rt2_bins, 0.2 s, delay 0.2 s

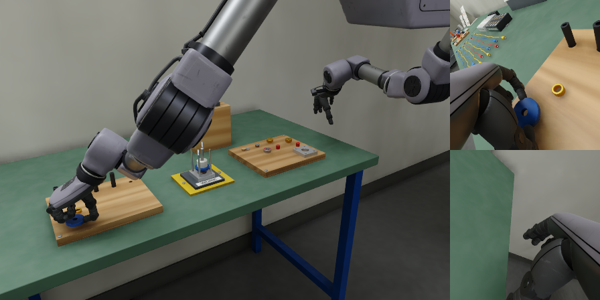R 612 -204 945, 4 -22 -98, 99 -12 7, 96, tips 15 -12 123, 26 105 124, 5 106 125, -16 106 122, -40 102 103. L 268 674 877, 0 2 -100, -13 -99 -2, 23, tips 14 -20 109, 23 -72 109, 5 -44 66, -12 -41 58, -27 -38 53. Base. Camera -515 511 1365, 88 -25 -40, -28 -96 -3

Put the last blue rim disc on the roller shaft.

0 128 128 128 128 128 128 0 128 128 128 128 128 128 128 128 128 128 128 128 128 128 128 128 128 128 128 128 128 232 128 130 129 128 126 129 128 127 128 128 128 128 128 128 128 128 128 128
